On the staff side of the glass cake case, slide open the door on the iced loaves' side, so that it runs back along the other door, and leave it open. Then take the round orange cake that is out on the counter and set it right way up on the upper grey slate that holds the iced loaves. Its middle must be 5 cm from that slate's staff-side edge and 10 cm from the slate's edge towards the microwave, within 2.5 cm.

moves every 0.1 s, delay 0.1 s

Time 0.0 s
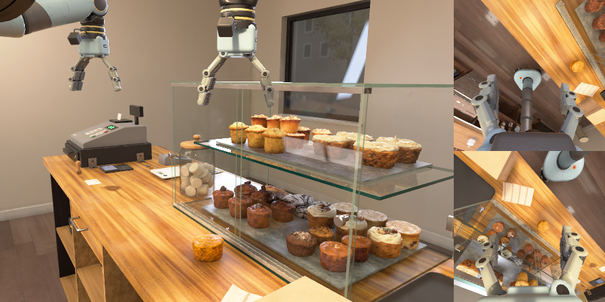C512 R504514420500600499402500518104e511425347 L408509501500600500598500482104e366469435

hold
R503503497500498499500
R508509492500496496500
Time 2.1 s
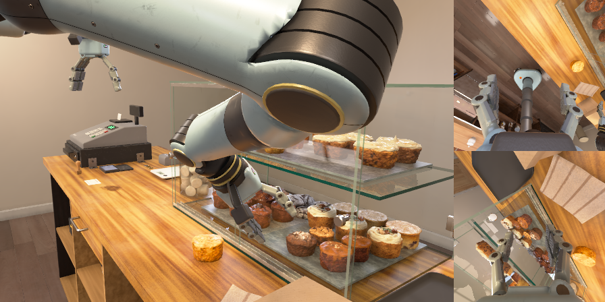C512 R524568405564568535426566507059e516503315 L408509501500600500598500482104e366469435

R510500490498499481500
R508496494497501480494
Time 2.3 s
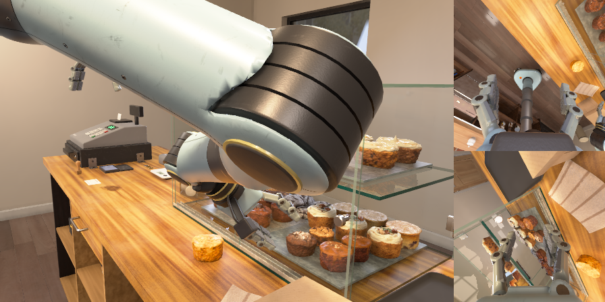C512 R526568403570562536432573506053e513507312 L408509501500600500598500482104e366469435

R506494497495503481500
R504493498493504482497
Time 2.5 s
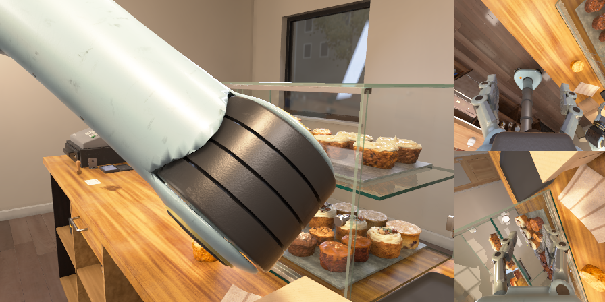C512 R528567402580550532446584504048e499525307 L408509501500600500598500482104e366469435

R504493500492505482500
R505494501491506482500
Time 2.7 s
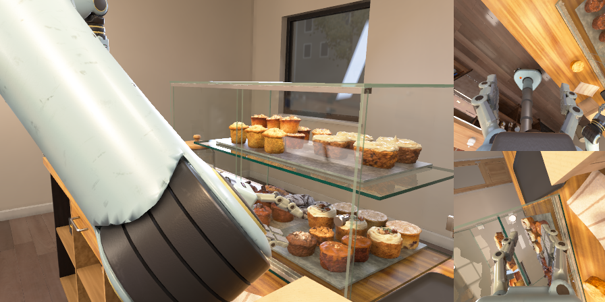C512 R529565402587541527457590501045e489534308 L408509501500600500598500482104e366469435

R506495502491506483500
R508495503490506484500
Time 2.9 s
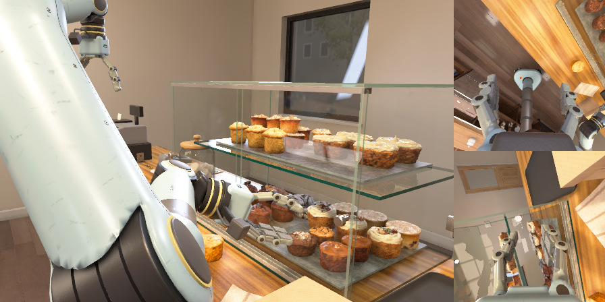C512 R530565402591534522465594498045e485539309 L408509501500600500598500482104e366469435

R510494504490506484500
R512494505491505485500
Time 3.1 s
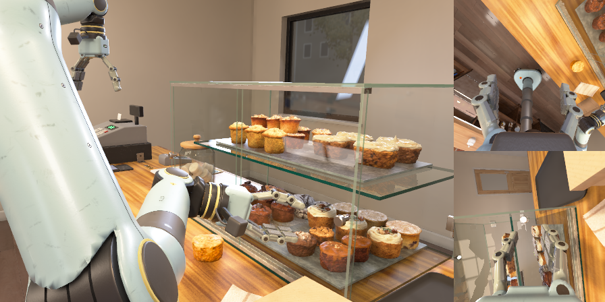C512 R532563403596523514479597490045e475547316 L408509501500600500598500482104e366469435

R511495505492504487500
R509497504494503490500
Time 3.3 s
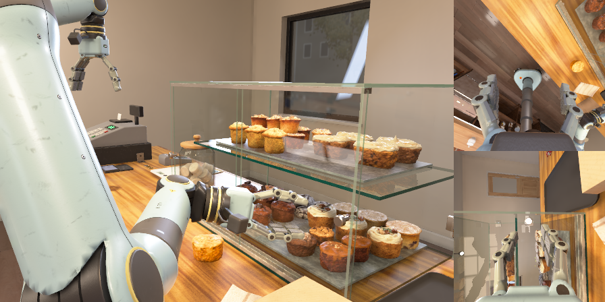C512 R534563404598516511486598486045e474548318 L408509501500600500598500482104e366469435

R505498502496501494500
hold
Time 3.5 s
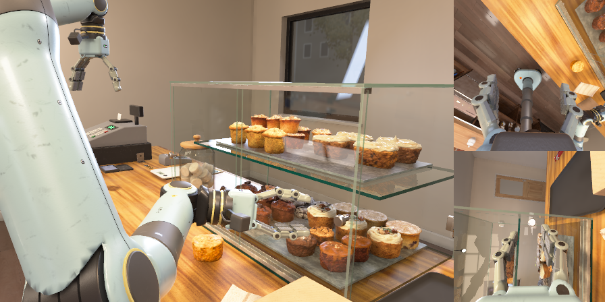C512 R536562405599510509492598483045e472550321 L408509501500600500598500482104e366469435

hold
hold
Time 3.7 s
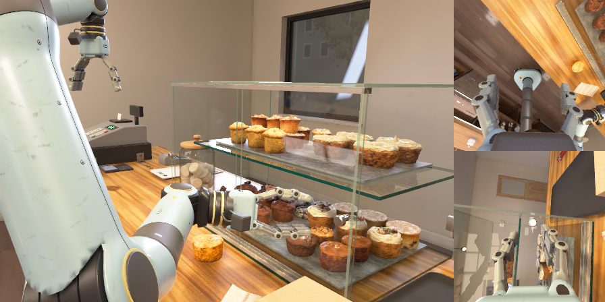C512 R536562405599509509493598482045e472550321 L408509501500600500598500482104e366469435

R506501500
R514504501500500500497
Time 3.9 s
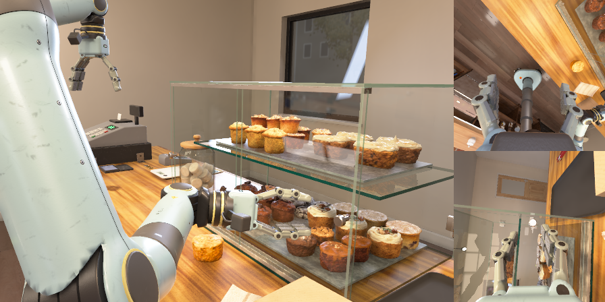C512 R537562405599509509493598482045e473550321 L408509501500600500598500482104e366469435

R521506501
R524506501
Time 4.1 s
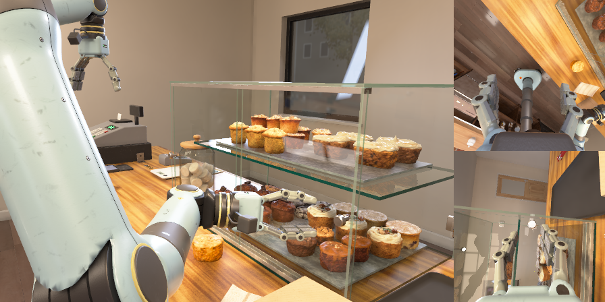C512 R541564405599509509493598482042e476548322 L408509501500600500598500482104e366469435

R523504501501500500500
R520503501501500500497
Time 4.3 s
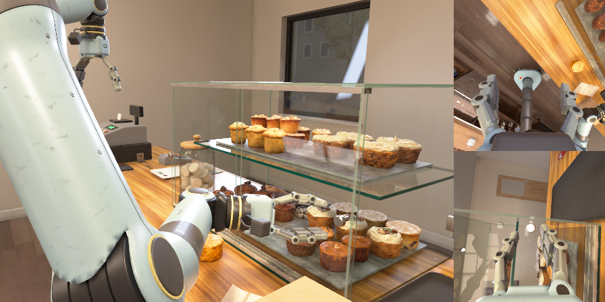C512 R546565406599508509493598482042e479547323 L408509501500600500598500482104e366469435

R517502501
R513501500500500500497
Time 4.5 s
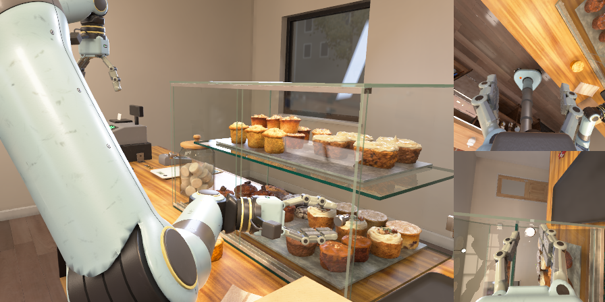C512 R550565406599508509493598483039e482546324 L408509501500600500598500482104e366469435

R510500500
R508500500500500500476
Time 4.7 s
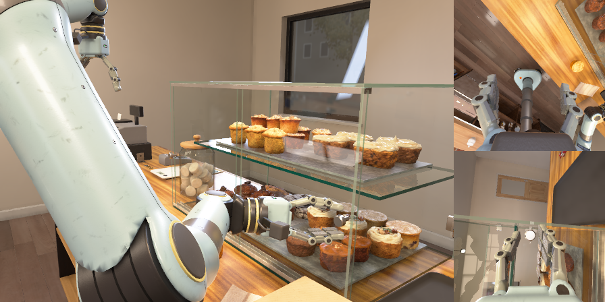C512 R552566406599508509494598483036e483545324 L408509501500600500598500482104e366469435

R505500500
R502500500
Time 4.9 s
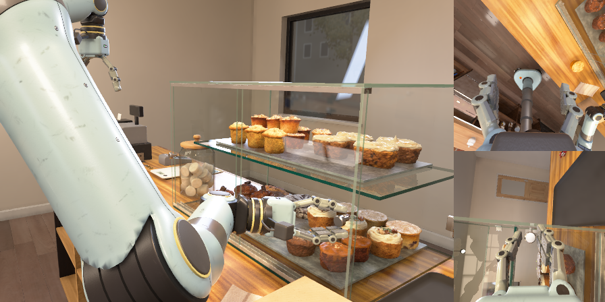C512 R553566406599508509493598483021e484544324 L408509501500600500598500482104e366469435

hold
hold
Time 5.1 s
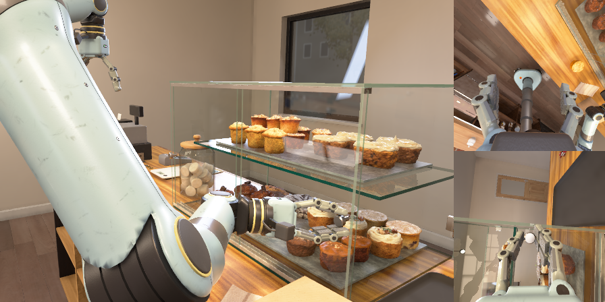C512 R553566406599508509493598483021e484545324 L408509501500600500598500482104e366469435

R497499506
R491499515
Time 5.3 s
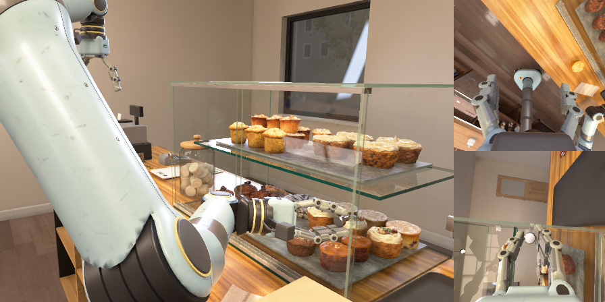C512 R553566406599508509493598483021e483545325 L408509501500600500598500482104e366469435

R482499527
R475499537500500500500
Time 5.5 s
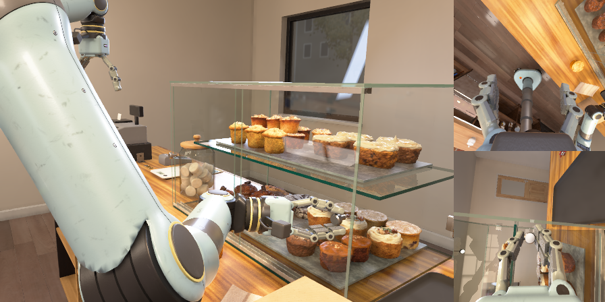C512 R550566410599508508493598482021e479548329 L408509500500600500598500482104e367469435

R471499544
R468499547
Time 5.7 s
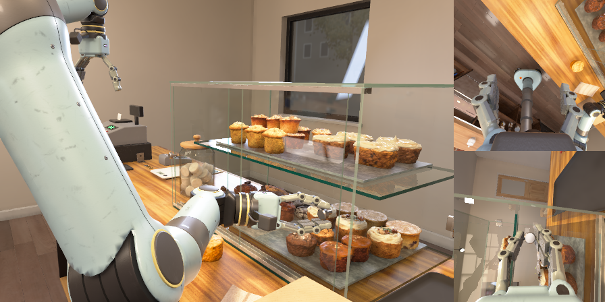C512 R545566419599508508494598482021e472552337 L408509501500600500598500482104e366469435

R467499549
R467499549
